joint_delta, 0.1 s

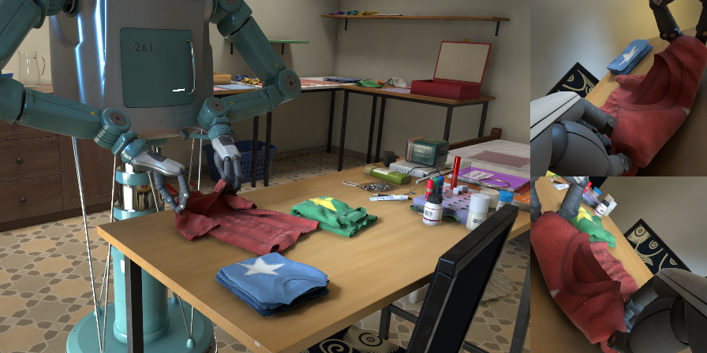R joints 44 46 -98 118 -16 -46 77, 344 -85 53, 17 13 -98, 79 57 22, 0, tips 11 46 122, 20 52 125, 4 56 126. L joints 27 39 -90 122 -28 -75 86, 307 92 52, 21 -5 -98, -96 20 -22, 0, tips 13 -46 122, 24 -52 124, 4 -56 125. Torso joints 362. Base. Camera 1267 -648 440, -71 64 -28, 66 75 4

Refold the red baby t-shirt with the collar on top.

R467507508493443512524500t507523488i499483491m501489494 L484497486486457504522500t506477488i495517491m501510495 B500500500
